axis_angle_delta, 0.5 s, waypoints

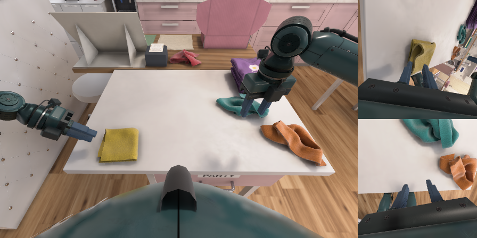R 429 -219 956, 1 0 -100, 17 -98 0, 46. L 406 292 863, 3 -73 -68, 3 -68 73, 27. Base. Head 0 49. Camera 107 0 1288, 66 0 -75, 0 -100 0

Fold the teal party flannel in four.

right position: 0.0 0.0 0.0
left position: 0.1 -0.9 3.7; rotation: 1.00 0.04 -0.01 26.1; gripper: 3.0
base: 0.0 0.0 0.0
